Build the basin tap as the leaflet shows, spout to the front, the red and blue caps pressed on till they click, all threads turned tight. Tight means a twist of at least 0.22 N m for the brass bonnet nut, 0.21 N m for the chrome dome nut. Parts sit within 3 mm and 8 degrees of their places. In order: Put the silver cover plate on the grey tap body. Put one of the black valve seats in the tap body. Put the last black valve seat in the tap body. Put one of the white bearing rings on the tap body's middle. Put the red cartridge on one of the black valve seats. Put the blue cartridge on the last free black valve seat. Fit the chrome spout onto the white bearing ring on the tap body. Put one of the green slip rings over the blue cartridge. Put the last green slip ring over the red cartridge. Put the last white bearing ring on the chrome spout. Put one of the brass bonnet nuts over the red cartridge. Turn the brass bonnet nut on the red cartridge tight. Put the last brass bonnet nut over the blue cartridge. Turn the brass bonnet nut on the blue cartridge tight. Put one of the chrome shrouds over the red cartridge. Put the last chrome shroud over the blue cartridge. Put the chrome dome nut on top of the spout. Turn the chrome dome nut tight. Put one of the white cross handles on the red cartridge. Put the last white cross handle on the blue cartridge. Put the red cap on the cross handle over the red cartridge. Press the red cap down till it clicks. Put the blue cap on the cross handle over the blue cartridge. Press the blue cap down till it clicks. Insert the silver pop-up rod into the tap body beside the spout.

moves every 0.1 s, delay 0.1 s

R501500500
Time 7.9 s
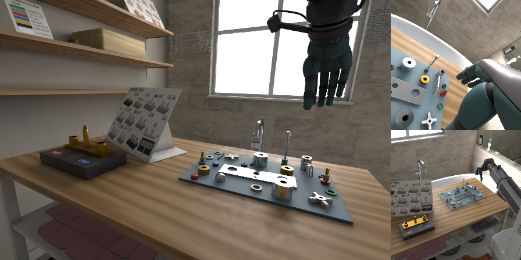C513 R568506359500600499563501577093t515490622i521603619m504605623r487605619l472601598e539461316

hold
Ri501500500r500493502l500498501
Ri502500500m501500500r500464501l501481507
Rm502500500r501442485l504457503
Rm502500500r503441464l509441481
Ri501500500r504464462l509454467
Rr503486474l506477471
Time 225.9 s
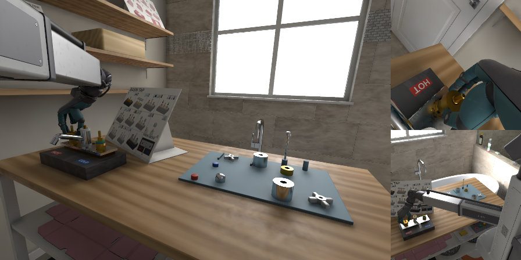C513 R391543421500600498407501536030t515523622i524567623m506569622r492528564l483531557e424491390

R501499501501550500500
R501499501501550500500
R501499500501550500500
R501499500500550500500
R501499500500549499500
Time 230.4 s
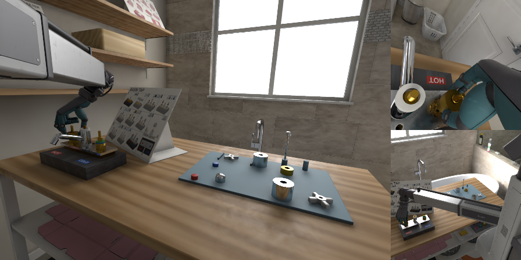C513 R392543421501600500411500455030t515523622i524568624m506568623r492530576l483532567e420491412

R502499500499540500500t502520494i498486497m500493497r500499496l501499496
R501499500500548501500i498485497m500492497r500499496l501500496
R501499500501550501500t505523493i498484497m500491497r500499496l501500496
R501499500501551500500t505526491i497483496m500489496r500499496l501500496
R501499500500551500500t506527490i497482495m500488496r500499496l501500496
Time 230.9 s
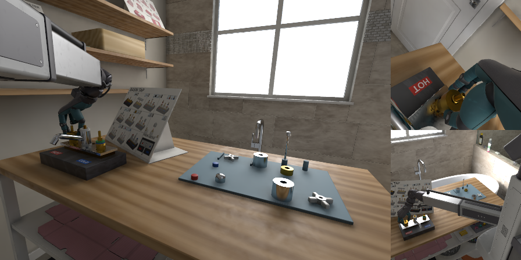C513 R392544421500600499404501528030t513524622i525568624m506569622r492529571l483531562e425491395

R501499500501550500500r500499496
R501499500501549500500r500499496l500500498
R501498499501550500500
R500498499501550500500
R500499500501550500500r500501498
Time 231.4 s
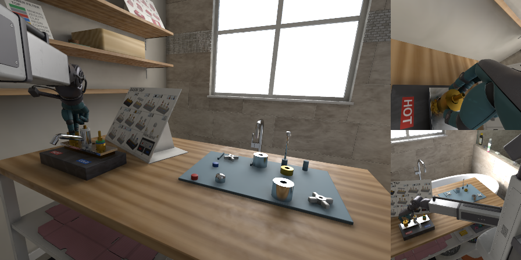C513 R392544421500600498466502594030t514524622i524569623m507569623r492528566l483531557e415491374

R500499500501549500500
R500499500500550499500
R500499500500550499500t507526490i497481495r500501497
R500499501500550499500
R500499501500550499500
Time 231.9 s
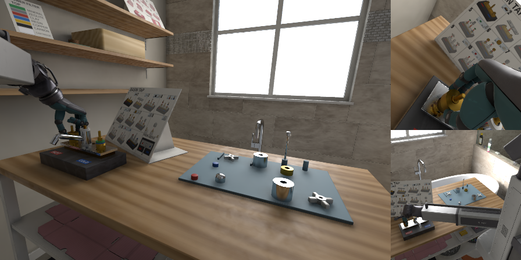C513 R392544421499600499563501578030t514524622i524568623m507568623r492529564l483531557e389491374

R500499501500551499500
R500499501500551499500
R500499501500550500500
R500499501499547500500
R501499501499530499500
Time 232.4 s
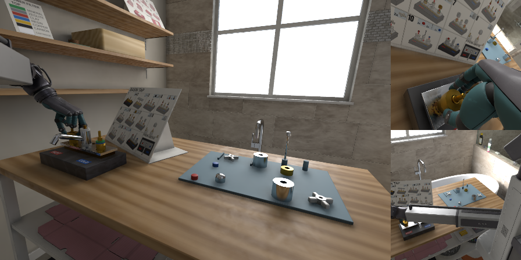C513 R392544421500600501600500497030t515524622i524569623m507568623r492529564l483531557e376491395

R501498502499511499500
hold
hold
Rt504514496i499490498m499494498r500500499
R501499501500499501500t500501500i500501500m500501500r500499500l499500500
R501499501500498501500t500499500r499500500l499500500
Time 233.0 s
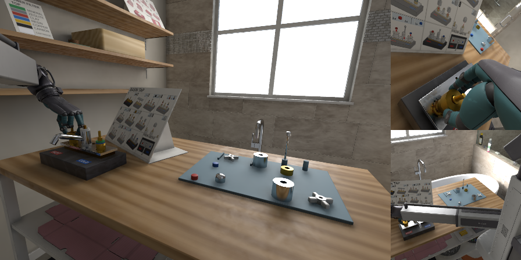C513 R392544421501600500599499487031t514523622i524569623m506569623r492529564l483531557e375491398

R501499501500495500500r500501500l501500500
R501499501500478500500t500499500i499500500m500501500r500501500l501500500
R500499501500460500500i500501500
R500499500500452500500t500496500i500505500m500504500l500500501
R501499500500450500500t501495500i500507500m500507500r500500503l500499505
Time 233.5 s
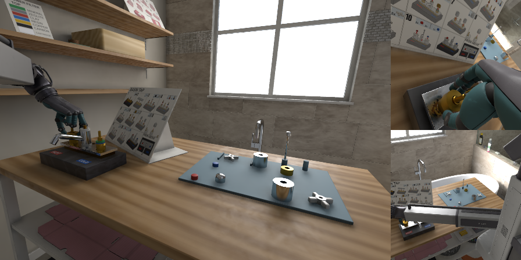C513 R392544421500600499596500529036t514521622i524571623m506572623r492529565l483531557e379491385

R501500499501450500500t501497500m500505500l500500509
R501500499501450501500t501500500i500502500m500502500r499501509l500500506
R501499500501450501500m500499500l500501504
R502499500501451501500r499501507l501500505
R502500499500450500500r500501504l500502506
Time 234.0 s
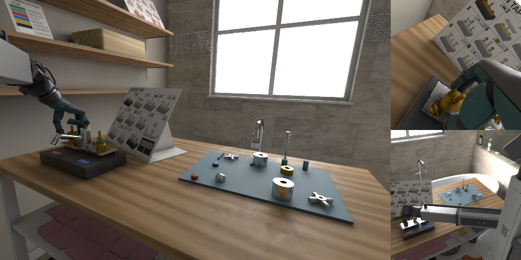C513 R391544421500600499533501594044t515518622i524577623m506577623r492530574l482531565e398491370

R502500500500450501500l500501502
R502499501501450501500r500501501l500501502
R502499501501451501500l500501502
R502499500500450501500
R502499500499450501500t500501500i500493499m500498500
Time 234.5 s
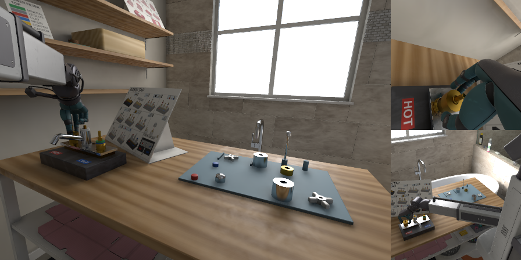C513 R392544421501600499444501583044t515518622i524577623m506576623r492532578l482532570e418491377

R501500501499450501500t500504500i500489499m500495500l500500501
R501500501499450502500t500504500i500492500m500495500
R501499500499450502500t500504500i500496500m500495500
R502499500499450501500t500499500i500502500m500495500
R502500500499450500500m500495500
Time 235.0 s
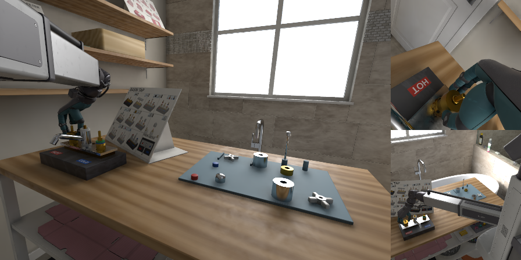C513 R392544421500600500400500504034t515521622i524569623m506570623r491532578l482532570e424491401

R502500500499454500500t500505499i499495499m500498499
R502499500498471500500t501516496i499489498m500493497r500499496l501500498
R501499500498494500500t502525492i498485497m499488495l501499496
R502499500499520500500t502527491i498484496m499487495r500499496l502499496
R502499500500539500500i498484496r500499496l502499496
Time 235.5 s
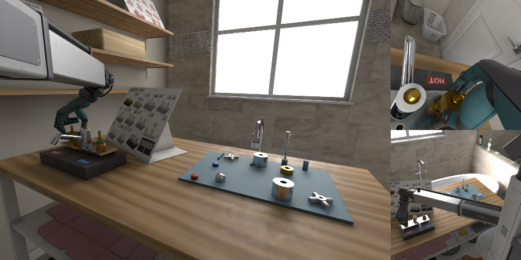C513 R392544421501600499409500459030t515523621i524568623m506568622r492531575l482532567e421491409

R501499500500548500500m500487495r500499496l501500496
R501499500500550500500t504526491r500499496l501499496
R501499500501551500500t505526491r500499496l501499496
R501499500501551500500r500499496l501500496
R502499500501550501500r500499496
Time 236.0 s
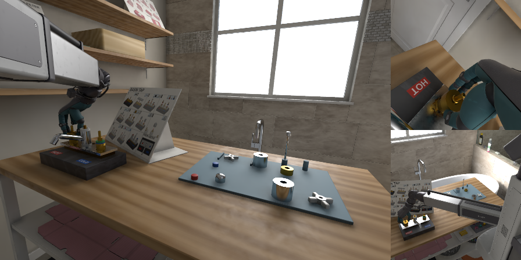C513 R392544421501600498411501545030t514523621i524568623m506568622r492529570l484530561e422491385

R502499500501550500500r500499496
R501499499501550500500t505526491i497484496r500500496l500500498
R500499499501550500500
R500499499501550500500
R500499500501550499500i498483496r500500497
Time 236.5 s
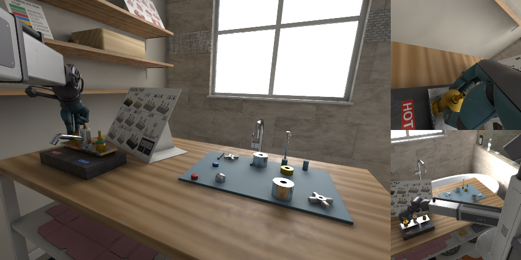C513 R392544421499600498484501599030t514524621i524568623m506568622r492529566l483531557e407491370

R500499500500550499500
R500499500500551499500
R500499500500551499500
R500499500500550499500
R500499501500550499500
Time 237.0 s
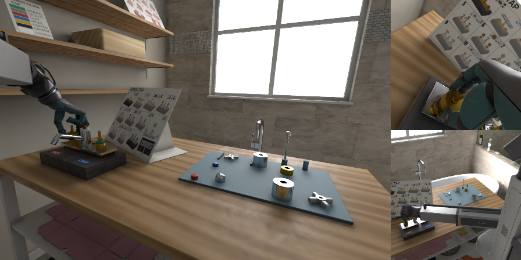C513 R392544421500600500570501571030t514524621i524568623m506568623r492529564l483531556e385491377

R500499501500551500500
R500499501500551500500
R500499501499547499500
R500499501499529499500t507526491
hold
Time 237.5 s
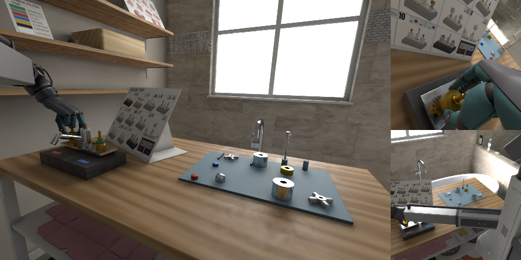C513 R392544421501600500600499491030t514524621i524568623m506568623r492529564l483531556e375492397

hold
hold
Rt504520494i498487497m499490497
R501499501t501507498i499496499m500497499r500500499
R501499501500499500500t500499500i500501500m501500500r500500501
R501499501500495500500m500501500r499500500
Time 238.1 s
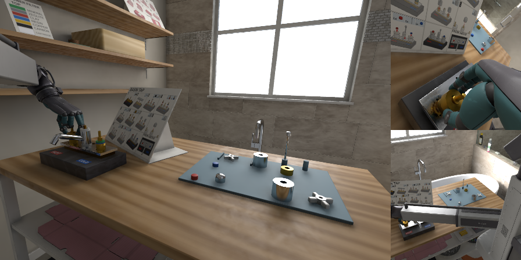C513 R392544421501600500599499488032t515522622i524570623m506569623r492529565l483531556e375492397

R501499501500478501500t500499500r500500499
R500500501500460501500i500501500m500501500r500500499
R500499500500452500500t500497500i500503500m500502500
R500499500500450500500t500495500i500507500m500506499r500500503l500500502
R501499499500450500500t500496500r499501506l499500508
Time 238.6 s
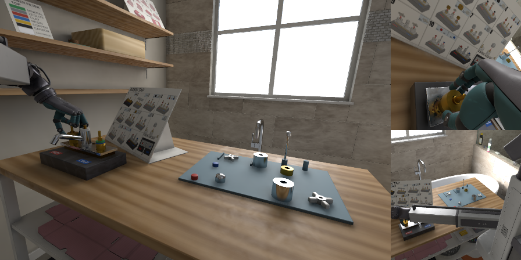C513 R392544421500600499589500546038t515520622i525572623m506573623r492528565l483530556e379491385

R501500499501450500500t500499500i499503500m500503500l499500507
R501500500501450501500l499501509
R502499500501450501500r500501503
R502499500501450501500r500501503l500502505
R502499500501451501500r500501503l501501503
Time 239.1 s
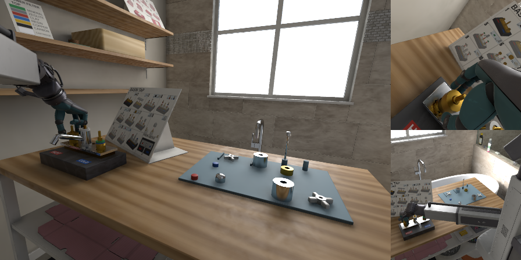C513 R392544421501600499515501599044t514518622i524577623m506577623r492530573l482531567e398491370

R502499500500451501500r500501503l501501502
R502500500500450501500r500501503l500501502
R502500501500450501500l500501502
R502499501500450501500t501501501i500496500m500498500
R501499501500450501500t501504500i500493500m500495500
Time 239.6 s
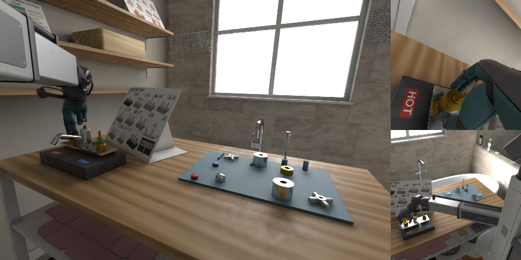C513 R392544421501600499430502571044t515518622i524576623m506577623r492532578l482532570e418491377

R501500500499450501500t500505500i500492500
R501500500498450501500t500505500i500492500m500495500
R502499501498450501500t500504500i500492500m500495500
R502499500499450501500t500499500i500497499m500495500
R502500500499453501500t500502499i499494499m500500499
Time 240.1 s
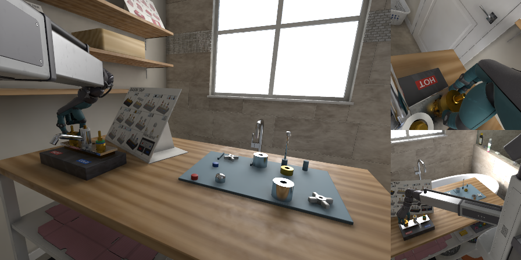C513 R392544421500600500403500477033t515521622i524568624m506569623r492532578l482532570e422491405

R502500500499471500500t501513497i499490498m500496498r500499498l501500499
R502499501499493500500t502523493i498485497m500491497r500499496l501499496
R502499500499519500500t502528491i497482496m500487496l502499496
R502499500499540500500r500499496l502499496
R501499500500549500500i497481496r500499496l502500496
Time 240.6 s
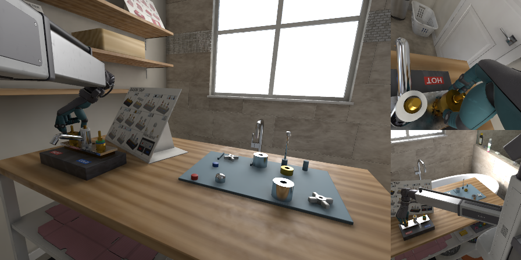C513 R392544420500600499402500482029t514523622i524567623m506568622r492531574l483531566e423491405

R502499501500550500500r500499496l501499496
R502499501500550500500t505528490i497483496r500499496l501499496
R502499501501550500500t506528490r500499496l500499496
R502499500501550500500r500499496
R502499500501550500500t506528490r500499496l500500498
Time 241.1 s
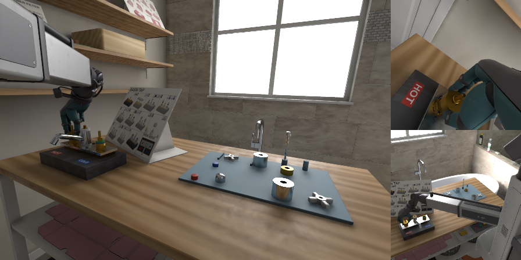C513 R391544421500600498427502569029t513523622i524566623m506568622r492529569l483530559e420491381

R502499500501550500500r500500496l500501498
R502499499501550500500
R501499499501549500500t506527490r500500497
R501499499501550499500
R501499499500551499500
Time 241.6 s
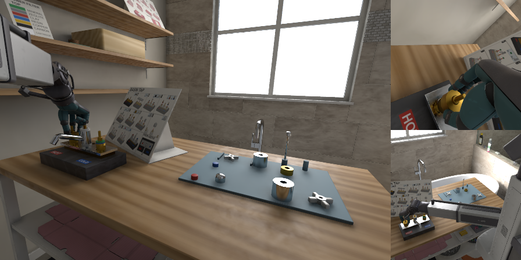C513 R392544421499600499512501599029t514523622i524567623m506568623r492529565l483531557e402491370

R501499500500550499500
R501499500500550499500
R501499500500550499500
R500499500500551499500
R500499500500551499500
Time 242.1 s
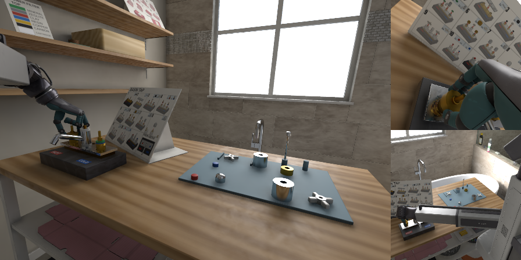C513 R392544421500600500582500557029t515523622i524567623m506568623r492528565l483531557e385491377

R500499500499550500500
R500499500499547500500
R500499500499529499500
R500499500499511499500
Rt507527490r500500498
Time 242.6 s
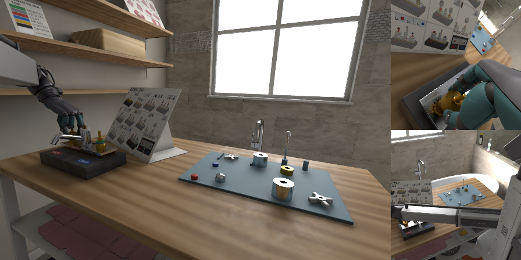C513 R392544421501600500599499488029t514523622i524567623m506568623r492528565l483531557e376492398

hold
Rt505521494i498486497m500491497
Rt501507498i499495499m500497499r499500500
R500499501500499500500t499500500i500501500m500501500r500500501
R500499501500498500500t499500500
R500499500500495500500t500499500m500501500
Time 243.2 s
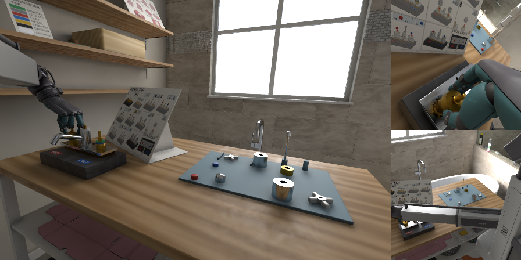C513 R392544421501600500599499488033t514522622i524569624m506570623r492528565l483531557e375492398

R500500500500478501500i499500500
R500500501500460501500t500497500i499502500m500502500
R500499500500452500500t500495500i499507499m500506500r500500503l500500503
R500499499500451500500i500510498m500508500r499501506l500499506
R501499499501450500500t501499500i500506499m500504500r499501506l500501509
